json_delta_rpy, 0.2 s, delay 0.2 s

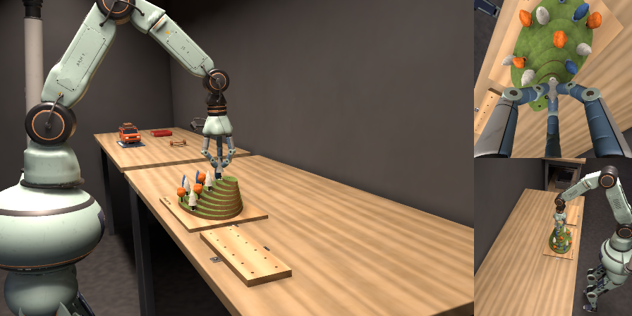R 448 -71 136, 0 0 -100, 99 11 0, 13, tips 0 -15 145, 12 7 145, -13 8 145. Base. Camera 0 -1280 397, 38 91 -19, 92 -39 -4

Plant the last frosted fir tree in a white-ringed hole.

{"arm": {"position": {"x": 0.0, "y": 0.0, "z": -4.6}, "grip": 0.00, "index": {"index_x": 1.0, "index_y": 0.9, "index_z": 1.0}, "middle": {"middle_x": -1.7, "middle_y": 1.2, "middle_z": 1.2}}}
